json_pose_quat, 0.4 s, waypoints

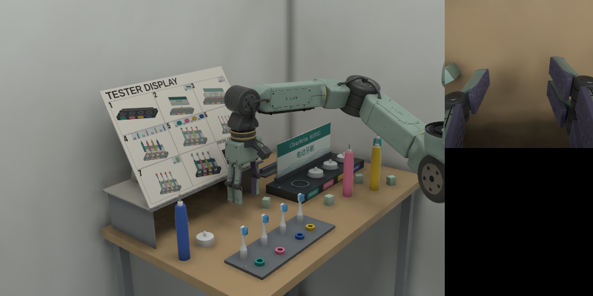R 672 183 935, 0 0 -100, 8 100 0, 60. Base. Camera -83 1053 1442, 66 -69 -31, -73 -68 -4
{"arm": {"position": [0.672, 0.183, 0.935], "rotation": [0.001, -0.041, -0.999, 0.002], "gripper": 0.060}, "base": [0.000, 0.000, 0.000]}

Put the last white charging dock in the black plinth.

{"arm": {"position": [0.676, 0.331, 0.915], "rotation": [0.000, 0.003, -1.000, -0.001]}}
